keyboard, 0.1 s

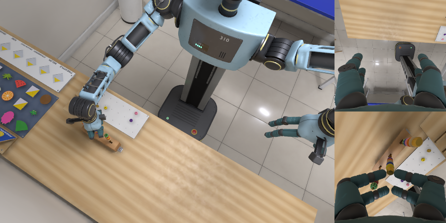R -248 908 284, 0 100 0, -18 0 98, 12, tips 19 -14 109, 19 14 110, -19 10 108, -19 -10 107. L 387 560 148, 0 100 0, -89 0 46, 112, tips 19 66 131, 19 -66 131, -19 -66 131, -19 66 131. Base. Camera 1078, 6 93 37, 100 -6 0

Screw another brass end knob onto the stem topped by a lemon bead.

R> a3 w4 q11 z9 thumb 0 1 -1 index 0 -2 -1
